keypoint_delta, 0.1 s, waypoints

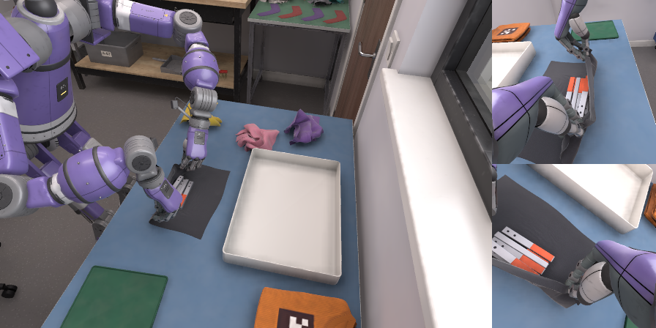R -219 709 544, -44 89 11, 87 45 -22, 0, tips 14 46 122, 22 55 126, 3 54 126, -13 47 122. L -178 712 730, -40 91 7, -25 -18 95, 0, tips 15 -38 127, 21 -52 126, 4 -50 127, -13 -47 122. Base. Camera 762, 2 69 72, 100 -3 0

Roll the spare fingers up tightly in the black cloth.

R522511496484488504482491504t502509496i498488495m501494497r500501500 L520509495485490504484492504t505452475i497526487m502515492r500500500 B500500500
